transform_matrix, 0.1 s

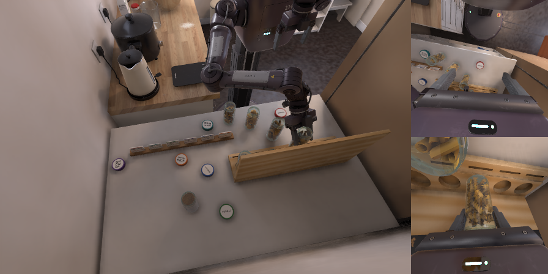R 635 -76 137, 64 9 -76, -13 99 0, 57. L 306 -37 350, 0 0 -100, 0 100 0, 110. Base. Camera 901 -541 862, -49 11 -87, 28 96 -4
right matrix: -0.757 -0.134 0.640 0.635 -0.102 0.991 0.087 -0.076 -0.646 0.000 -0.763 0.137; gripper: 0.057
left matrix: -1.000 0.000 -0.001 0.306 0.000 1.000 0.003 -0.037 0.001 0.003 -1.000 0.350; gripper: 0.110
base: 0.000 0.000 0.000

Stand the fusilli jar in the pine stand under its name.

right matrix: -0.768 -0.134 0.626 0.655 -0.101 0.991 0.088 -0.029 -0.632 0.004 -0.775 0.130; gripper: 0.049
left matrix: -1.000 0.000 -0.002 0.306 0.000 1.000 0.003 -0.036 0.002 0.003 -1.000 0.350
